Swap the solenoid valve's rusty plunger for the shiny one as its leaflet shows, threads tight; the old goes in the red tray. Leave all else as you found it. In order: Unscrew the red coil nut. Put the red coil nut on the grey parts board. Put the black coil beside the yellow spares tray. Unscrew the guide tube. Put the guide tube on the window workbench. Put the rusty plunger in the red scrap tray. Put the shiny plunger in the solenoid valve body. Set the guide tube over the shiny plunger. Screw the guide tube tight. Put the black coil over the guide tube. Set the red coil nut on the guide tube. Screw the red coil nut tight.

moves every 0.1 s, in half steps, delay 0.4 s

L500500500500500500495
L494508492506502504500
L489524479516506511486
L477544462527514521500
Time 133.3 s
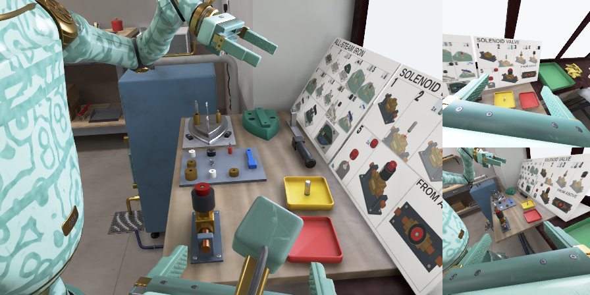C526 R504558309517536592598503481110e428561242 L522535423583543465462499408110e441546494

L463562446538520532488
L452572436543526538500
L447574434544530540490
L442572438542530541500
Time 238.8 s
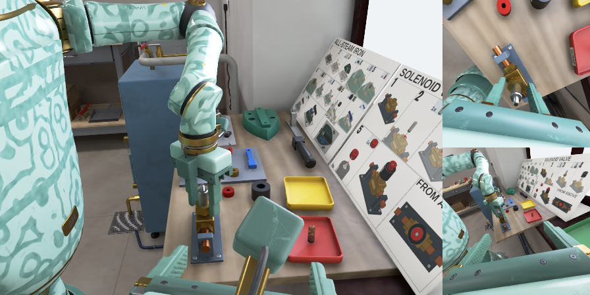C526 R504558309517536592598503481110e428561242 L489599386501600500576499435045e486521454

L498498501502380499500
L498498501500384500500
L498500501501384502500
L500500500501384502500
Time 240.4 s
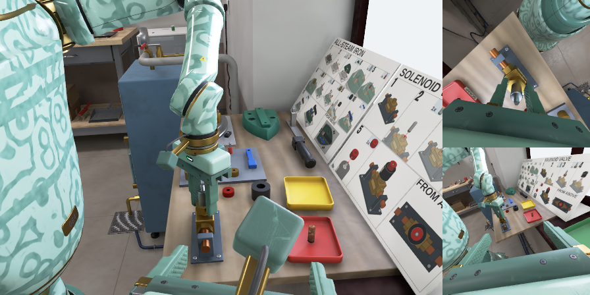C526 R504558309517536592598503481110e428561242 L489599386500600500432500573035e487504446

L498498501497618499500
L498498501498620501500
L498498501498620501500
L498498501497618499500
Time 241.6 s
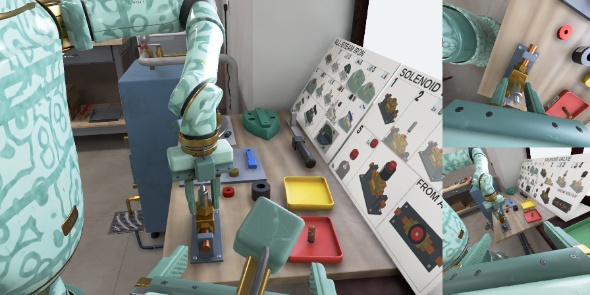C526 R504558309517536592598503481110e427561242 L489599386500600500599500517034e486517452

L500498500499618498500
L500498500497618499500
L500498500497618499500
L500498500497620499500
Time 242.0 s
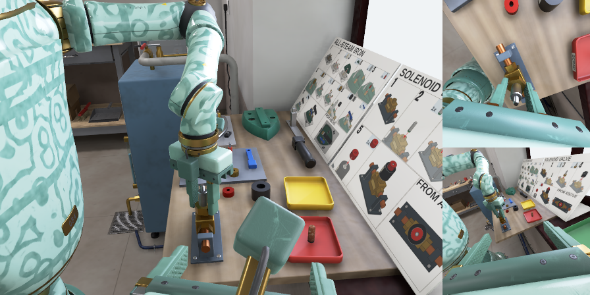C526 R504558309517536592598503481110e427561242 L489599386500600500575500434034e486522454

L500498500497620499500
L500498500496616500500
L500498500496618500500
L500498500496620500500
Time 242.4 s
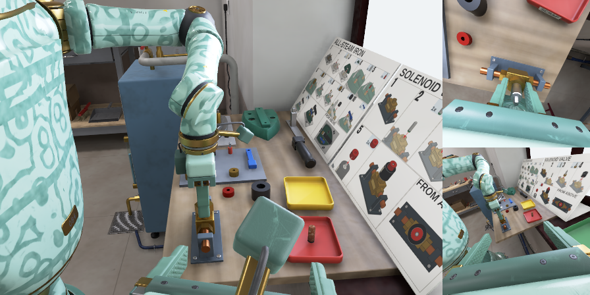C526 R504558309517536592598503481110e427561242 L489599386500600501497501400034e485526455

L500498500497614499500
L499498498498586501500
L499498498498552501500
L499498498498526501500
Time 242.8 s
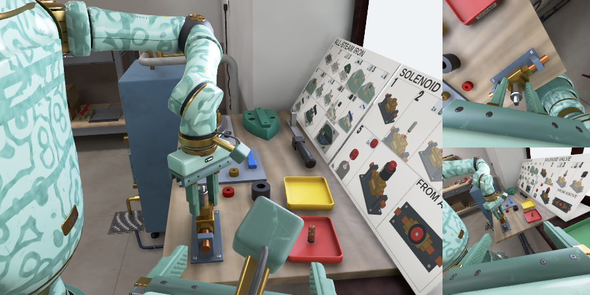C526 R504558309517536592598503481110e427561242 L489599386500600501427500431034e484530456

hold
hold
L499498498500500500510
hold
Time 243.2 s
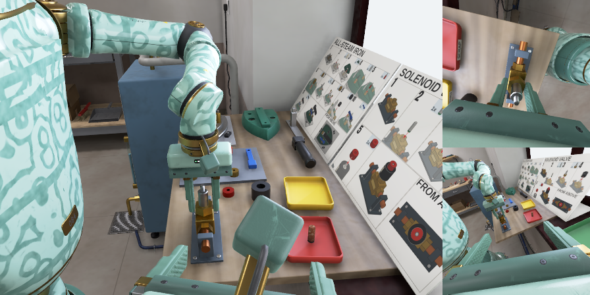C526 R504558309517536592598503481110e427561242 L489599386500600500400500497034e483534457

hold
L498500501
L498500501498490501500
L498500501500450500500
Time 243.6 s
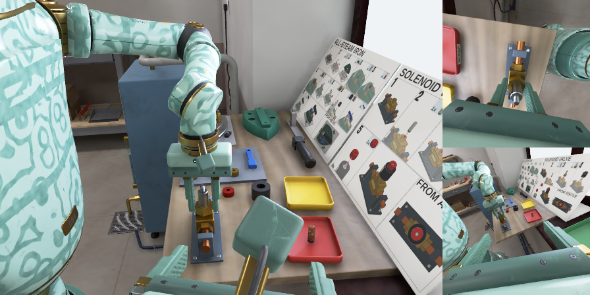C526 R504558309517536592598503481110e427561242 L489599386500600500400500505040e483534457

L498498501501406502500
L498498501501386502500
L500500500501382502500
L500500500502380499500
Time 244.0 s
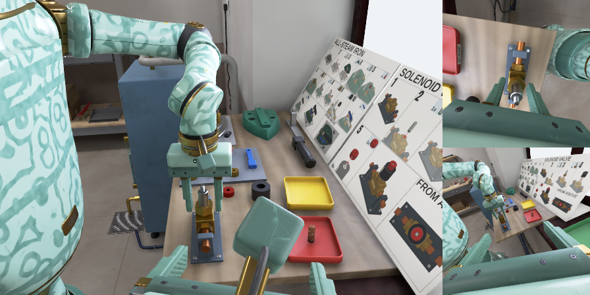C526 R504558309517536592598503481110e427561242 L489599386500600500400500502044e483534457

L498498501502382499500
L498498501501384502500
L498500501501384502500
L500500500503382501500
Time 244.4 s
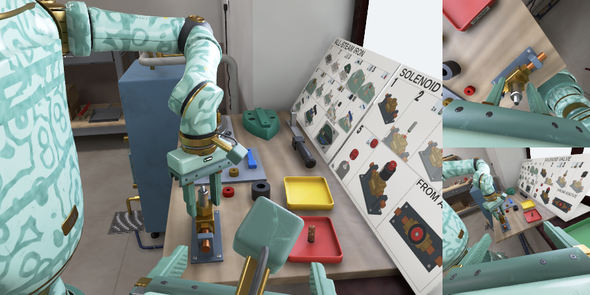C526 R504558309517536592598503481110e427561242 L489599386500600499428499431044e484530456

L500498500503380501500
L500498500500380500500
L498498501500380500500
L498500501501380502500
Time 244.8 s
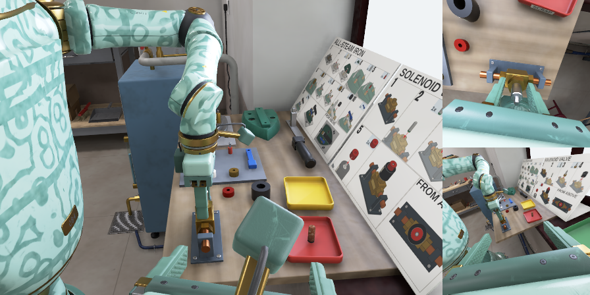C526 R504558309517536592598503481110e427561242 L489599386500600500508500400044e485525455

L500498500503382501500
L500498500503382501500
L500498500501384502500
L498500501500382500500
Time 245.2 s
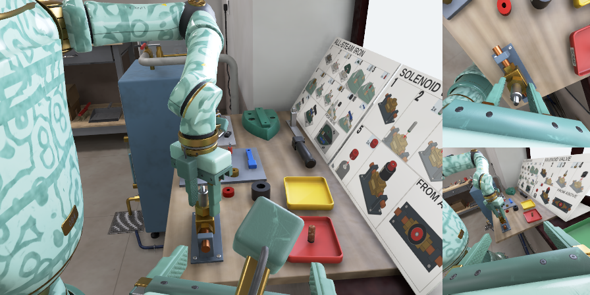C526 R504558309517536592598503481110e427561242 L489599386501600500583499444044e486521454

L498500501502380499500
L500498500501382502500
L500498500501384502500
L500498500500382500500
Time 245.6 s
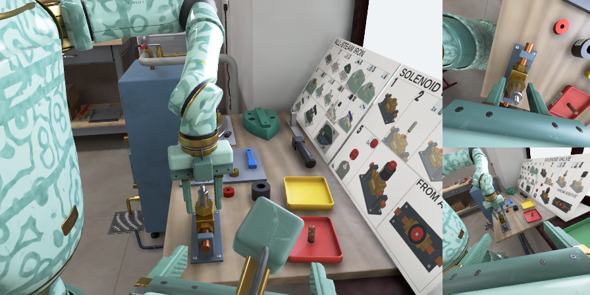C526 R504558309517536592598503481110e427561242 L489599386500600500598500518044e486516452

L498500501500382500500
L498500501501382502500
L497500499501388502500
L500498500502414499500
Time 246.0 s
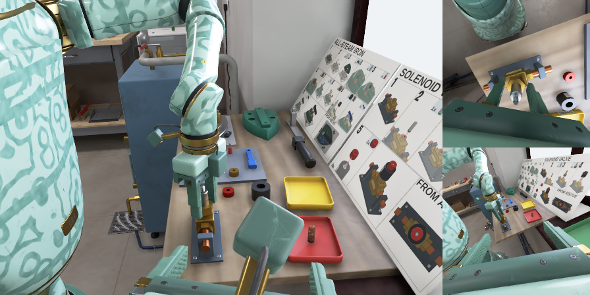C526 R504558309517536592598503481110e427561242 L489599386500600500537500593044e487511449

L500498500502448499460
L500498500500476500460
L498500501498492501466
hold
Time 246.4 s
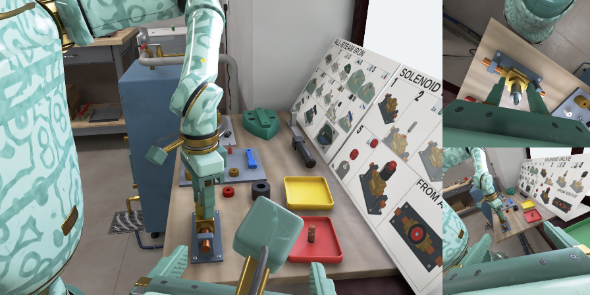C526 R504558309517536592598503481110e427561242 L489599386499600500452500588044e487506447

L498500501500508500500
L498500501500550500500
L498500501500594500500
L498500501499614498500
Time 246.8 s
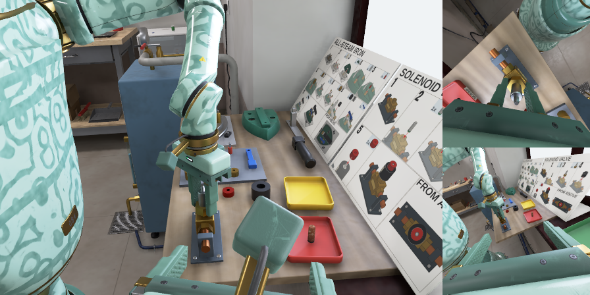C526 R504558309517536592598503481110e427561242 L489599386500600500432500574034e487505446

L498500501497618499500
L498500501498618501500
L498500501497618499500
L498500501497618499500
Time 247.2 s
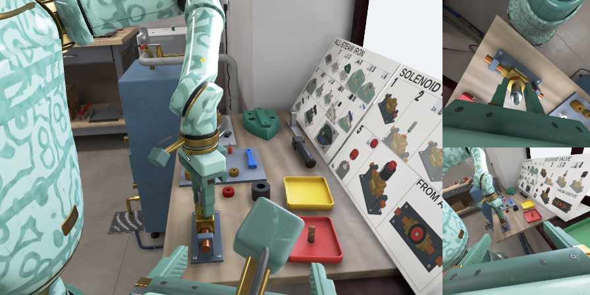C526 R504558308517536592598503481110e427561242 L489599386500600500463500593033e487507447

L498500501498620501500
L498500501498618501500
L498500501498618501500
L498500501496618502500
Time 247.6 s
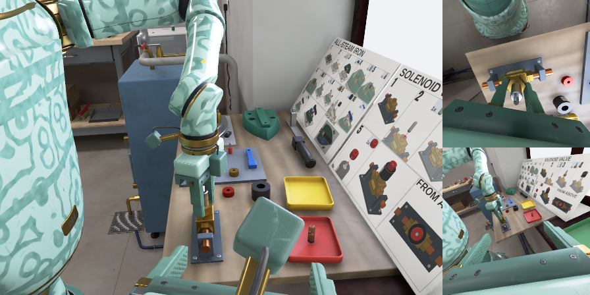C526 R504558308517536592598503481110e427561242 L489599386500600501548499588033e487511449

L498500501496618502500
L498500501498618501500
L498500501498618501500
L500500500498620501500
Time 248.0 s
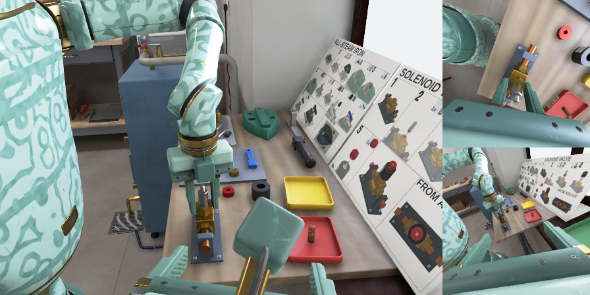C526 R504558308517536592598503481110e427561242 L489599386500600501596499528033e487516451

L500500500498620501500
L500500500498620501500
L500500500496618502500
L500500500496618502500
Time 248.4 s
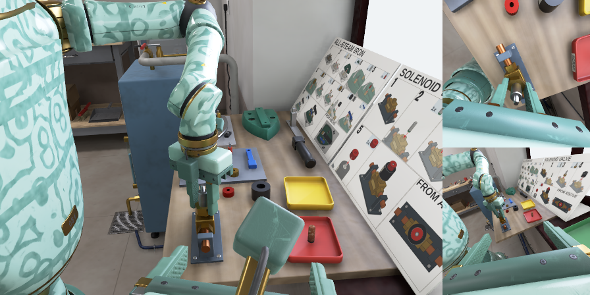C526 R504558308517536592598503481110e427561242 L489599386501600501575500434033e486521453

L500500500498620501500
L500500500496618500500
L500500500496618500500
L500500500496620502500e491530510
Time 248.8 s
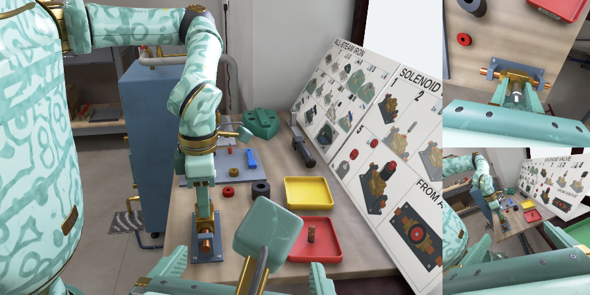C526 R504558309517536592598503481110e427561242 L489599386500600501496501400033e485525455

L500500500496614502500
L499500498496586502500
L499498498498552501500
L499498498498526501500
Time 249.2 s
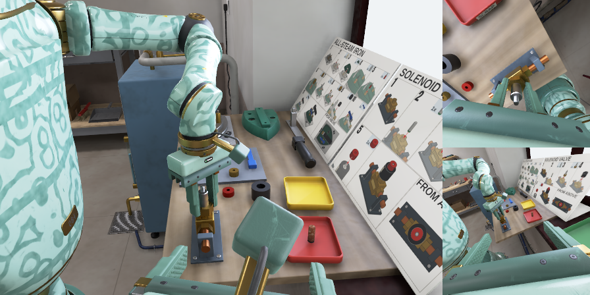C526 R504558308517536592598503481110e427561242 L489600386501600501420501440033e484530456

hold
hold
L498498501498500501512
hold
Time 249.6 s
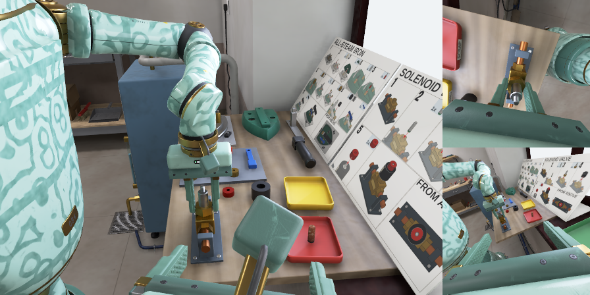C526 R504558309517536592598503481110e428561242 L489600386501600501400501500033e483534456

L499500498499492503500
L499500498499450503500
L500500500500406500500
L499500503502386499500
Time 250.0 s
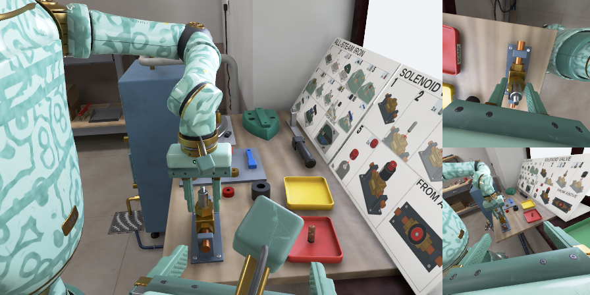C526 R504558309517536592598503481110e428561242 L489599386501600500400501504045e483534457

L498500501503382501500
L498498501501382502500
L500498500500382500500
L500498500502380499500
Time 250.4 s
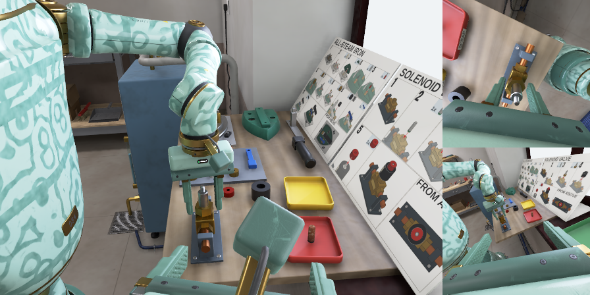C526 R504558309517536592598503481110e428561242 L489600386500600500405500468045e483532457

L498500501503380501500
L498500501501382502500
L498498501500382500500
L500498500500380500500
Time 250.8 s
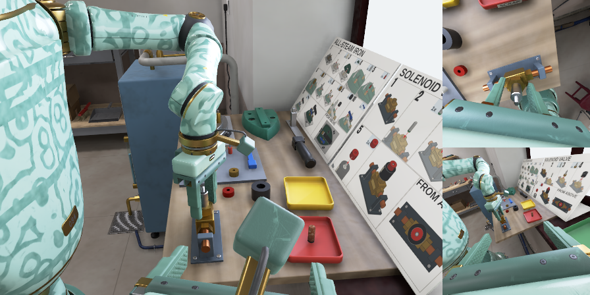C526 R504558309517536592598503481110e428561242 L489600386500600500464500407045e484528456

L500500500501382502500
L500500500501382502500
L498498501503382501500
L498498501503382501500
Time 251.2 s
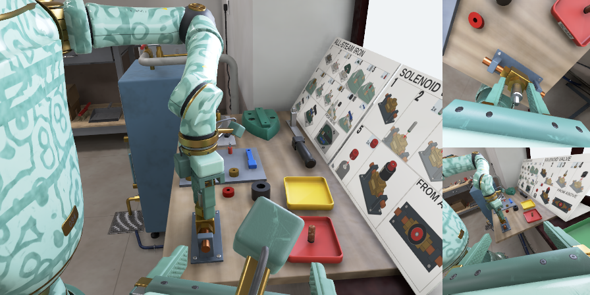C526 R504558309517536592598503481110e428561242 L489600386500600500551500414045e485523455

L499498498501382502500
L500500500501380502500
L500498500500382500500
L498498501502382499500
